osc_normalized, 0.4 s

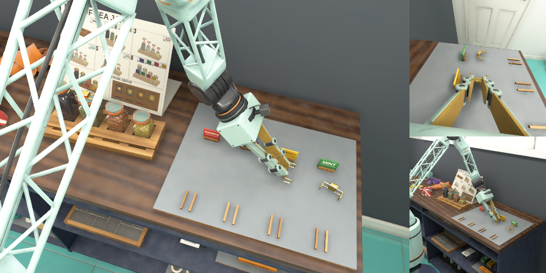R 615 -451 878, -4 -70 -72, -100 6 0, 23. Base. Camera 50 -351 1656, 60 15 -78, 29 -96 4

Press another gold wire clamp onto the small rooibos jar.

[-0.005, 0.000, 0.158, 0.377, -0.161, -0.142, 0.83, 0.000, 0.000, 0.000]
